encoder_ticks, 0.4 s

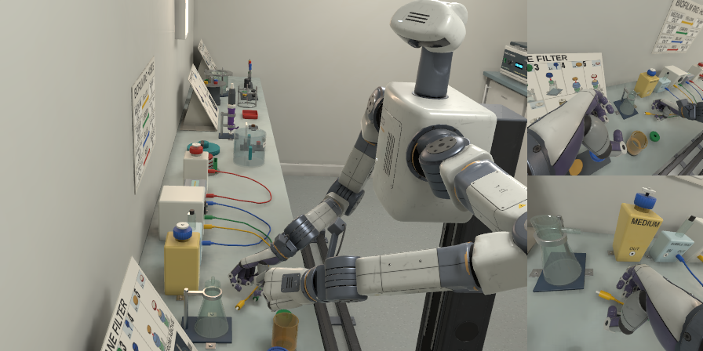R joints 10 23 -57 111 -17 -74 99, 437 -38 30, 19 36 -92, 89 -46 0, 21, tips 16 22 107, 17 72 107, 6 43 74, -10 40 66, -22 40 59. L joints 60 97 -89 127 132 -19 -9, 380 261 243, -12 -70 -71, -99 17 0, 21, tips 17 -22 106, 17 -72 107, 6 -44 74, -10 -40 66, -21 -39 60. Torso joints 781. Base. Camera 515 1228 870, -8 -93 -37, -100 6 6
2157,2313,1401,3308,1856,1204,3174,21,16,22,107,17,72,107,6,43,74,-10,40,66,-22,40,59,2728,3153,1032,3489,3550,1829,1949,21,17,-22,106,17,-72,107,6,-44,74,-10,-40,66,-21,-39,60,781,0,0,2048

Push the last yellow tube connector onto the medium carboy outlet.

2162,2302,1403,3266,1854,1234,3180,14,17,27,107,18,66,108,6,43,74,-10,40,65,-21,39,59,2728,3153,1031,3489,3551,1828,1948,21,17,-22,106,17,-72,107,6,-44,74,-10,-40,66,-21,-39,60,781,0,0,2048
